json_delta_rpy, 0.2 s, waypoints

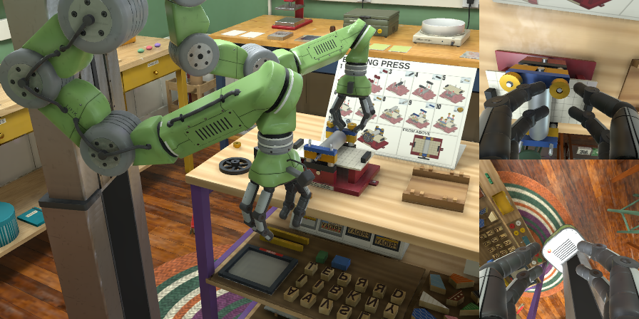R 342 -192 196, 0 0 -100, -65 -76 0, 48, tips 18 -32 146, 18 32 147, -18 32 146, -18 -32 147. L 452 438 137, -3 -12 -99, 97 -23 0, 36, tips 19 26 146, 18 -26 146, -18 -21 145, -18 21 145. Base. Camera 479 -991 715, -22 87 -43, 97 22 -4

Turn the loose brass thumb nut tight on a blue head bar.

{"right": {"position": {"x": 0.3, "y": 0.1, "z": -0.1}, "thumb": {"thumb_x": 0.0, "thumb_y": -0.5, "thumb_z": 0.0}, "index": {"index_x": 0.0, "index_y": 0.1, "index_z": -0.1}, "middle": {"middle_x": 0.0, "middle_y": 0.1, "middle_z": -0.1}, "ring": {"ring_x": 0.0, "ring_y": 0.1, "ring_z": 0.0}}, "left": {"position": {"x": 8.2, "y": 0.6, "z": 0.6}, "rotation": {"roll": 0.1, "pitch": -0.2, "yaw": 27.5}, "thumb": {"thumb_x": 0.0, "thumb_y": -0.7, "thumb_z": 1.0}, "index": {"index_x": 0.0, "index_y": 0.0, "index_z": 0.1}, "middle": {"middle_x": 0.0, "middle_y": -3.8, "middle_z": 1.5}, "ring": {"ring_x": 0.0, "ring_y": 3.7, "ring_z": 1.7}}}
